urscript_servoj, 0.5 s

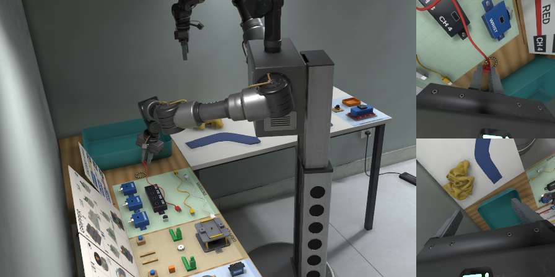R joints -13 136 14 109 -69 41 128, 410 -483 456, 0 0 -100, 0 100 0, 110. L joints 77 -9 -95 59 -67 -22 39, 596 -81 104, 30 -12 -95, 86 -40 32, 15. Torso joints 797. Base. Camera 247 1624 1074, 4 -89 -46, -100 -1 -7
servoj([-0.2216, 2.3758, 0.2526, 1.9066, -1.2039, 0.7071, 2.2424]) # right
rq_move(0) # right
servoj([1.3478, -0.1598, -1.6630, 1.0277, -1.1639, -0.3884, 0.6795]) # left
rq_move(220) # left
set_torso([0.797])
set_base([0.000, 0.000, 0.0000])

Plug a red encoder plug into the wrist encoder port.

servoj([1.3972, -0.2521, -1.8344, 0.9449, -1.2068, -0.4543, 0.4777]) # left
rq_move(254) # left
set_base([0.000, 0.000, -0.0001])
